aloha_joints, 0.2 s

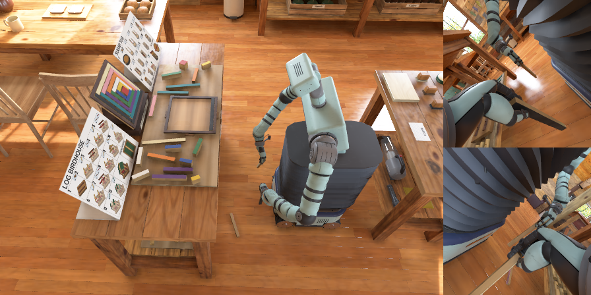R joints 28 37 -52 75 111 -49 -92, 324 -125 349, -2 20 -98, -17 96 20, 0, tips -1 40 100, 19 39 104, 3 48 106. L joints 26 44 -59 91 76 -21 -50, 336 117 376, 4 -14 -99, -25 96 -14, 4, tips 15 -29 105, 20 -48 106, 4 -44 105. Torso joints 73. Base. Camera 548 1028 2048, 2 -60 -80, -100 -3 -1
[0.453, 0.760, -1.023, 1.581, 1.332, -0.364, -0.878, 0.05, 0.015, -0.029, 0.105, 0.020, -0.048, 0.106, 0.004, -0.044, 0.105, 0.489, 0.639, -0.906, 1.304, 1.937, -0.854, -1.600, 0.00, -0.001, 0.040, 0.100, 0.019, 0.039, 0.104, 0.003, 0.048, 0.106, 0.073, 0.000, 0.000, 0.000]

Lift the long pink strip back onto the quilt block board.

[0.481, 0.735, -1.093, 1.493, 1.478, -0.325, -1.003, 0.00, 0.020, -0.050, 0.096, 0.016, -0.028, 0.096, 0.004, -0.044, 0.105, 0.469, 0.572, -0.877, 1.195, 1.957, -0.907, -1.644, 0.00, 0.021, 0.055, 0.095, 0.016, 0.028, 0.098, 0.004, 0.039, 0.102, 0.097, 0.000, 0.000, 0.000]
